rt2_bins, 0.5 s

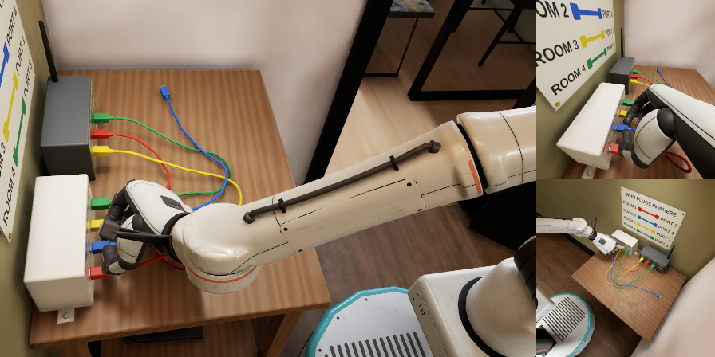R 743 -192 54, 56 -2 -83, -9 -100 -3, 1, tips 21 51 154, 26 82 158, 9 64 89, -15 61 79, -31 59 72. Base. Camera 673 212 717, -25 -60 -76, -96 21 16

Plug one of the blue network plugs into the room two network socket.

0 127 128 128 128 128 128 239 127 123 128 127 133 128 128 128 128 128 128 128 128 128 128 128 128 128
